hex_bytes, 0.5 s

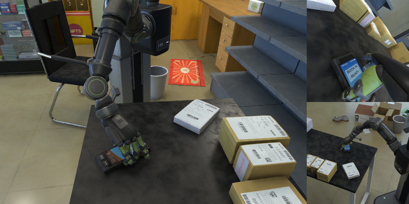R -73 501 480, -6 99 -8, 83 1 -55, 83, tips 21 1 113, 27 115 102, 4 85 116, -20 75 114, -30 98 91. Camera 1268, 1 55 83, 100 -1 0

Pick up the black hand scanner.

7CA7FB5D5800800800319800800800800800800800800800800800800800800800
